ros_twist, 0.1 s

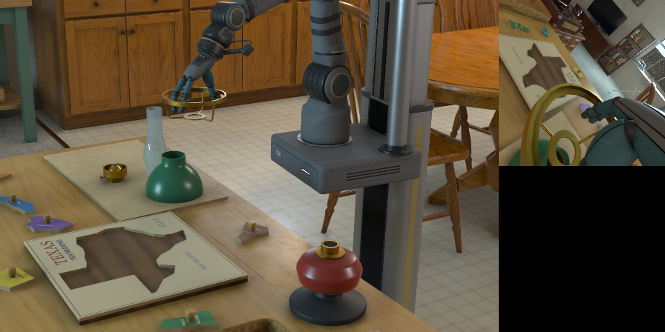R 484 149 224, 2 0 -100, 94 34 2, 81, tips 13 -18 100, 20 90 104, 4 96 105. Base. Camera 1118 1812 720, -39 -85 -34, -91 42 1

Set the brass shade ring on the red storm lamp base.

twist: {linear: {x: -0.089, y: 0.214, z: -0.019}, angular: {x: 0.03, y: 0.04, z: 0.08}}
gripper: {position: 0.081}
thumb: {thumb_x: 0.000, thumb_y: 0.000, thumb_z: 0.000}
index: {index_x: 0.000, index_y: 0.000, index_z: 0.000}
middle: {middle_x: 0.000, middle_y: 0.000, middle_z: 0.000}
cmd_vel: {linear: {x: 0.000, y: 0.000}, angular: {z: 0.00}}
